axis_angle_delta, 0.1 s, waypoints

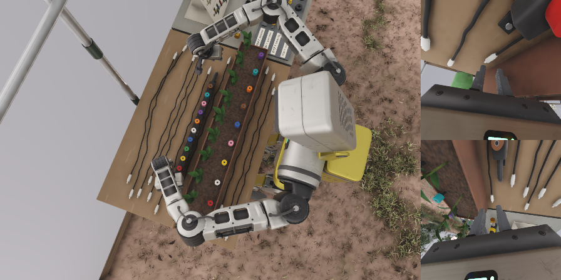R 459 -293 152, -26 -36 -89, 94 12 -33, 24. L 424 328 46, -36 46 -81, -87 -49 10, 24. Base. Camera 291 255 1135, 7 -19 -98, -94 -34 0

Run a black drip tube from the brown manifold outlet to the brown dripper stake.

right position: 0.7 -1.9 -2.0; rotation: -0.40 -0.14 -0.90 9.4
left position: 0.0 0.0 0.0; rotation: -0.65 -0.73 0.22 0.1
base: 0.0 0.0 0.0
